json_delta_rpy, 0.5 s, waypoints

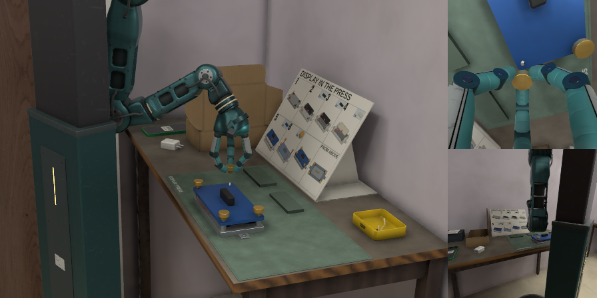R 230 -201 92, 0 -1 -100, -28 96 -1, 19, tips 0 -18 151, 15 9 152, -16 9 151. Base. Camera -915 -1381 731, 65 68 -34, 73 -68 2

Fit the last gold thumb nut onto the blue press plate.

{"arm": {"position": {"x": -1.4, "y": -1.5, "z": -32.0}, "rotation": {"roll": 0.3, "pitch": -0.2, "yaw": 0.1}, "grip": 0.03, "thumb": {"thumb_x": 0.0, "thumb_y": 14.3, "thumb_z": -7.2}, "index": {"index_x": -18.7, "index_y": -11.2, "index_z": -10.9}, "middle": {"middle_x": 17.1, "middle_y": -11.0, "middle_z": -10.0}}}
